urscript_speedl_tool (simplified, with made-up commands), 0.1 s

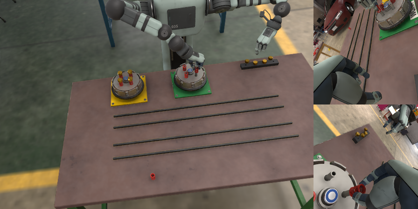R 116 920 958, 1 100 0, 100 -1 9, 7, tips 12 25 104, 13 50 105, 6 38 53, -9 36 47. L 426 892 1025, 0 100 0, 68 0 74, 20, tips 13 -17 105, 13 -62 105, 5 -36 62, -8 -34 55. Base. Camera 1052, -7 78 63, 100 9 0

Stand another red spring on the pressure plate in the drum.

right: speedl(in_tool([-0.002, 0.001, 0.024, 0.00, 0.00, 0.00]), a=5)
right: rq_move(255)
right: set_thumb([0.000, 0.000, 0.000])
right: set_index([0.000, 0.000, 0.000])
right: set_middle([0.000, 0.000, 0.000])
right: set_ring([0.000, 0.000, 0.000])
left: speedl(in_tool([0.000, 0.000, 0.000, 0.00, 0.00, 0.00]), a=5)
left: rq_move(193)
left: set_thumb([0.000, 0.000, 0.000])
left: set_index([0.000, 0.000, 0.000])
left: set_middle([0.000, 0.000, 0.000])
left: set_ring([0.000, 0.000, 0.000])
set_base([0.000, 0.000, 0.00])
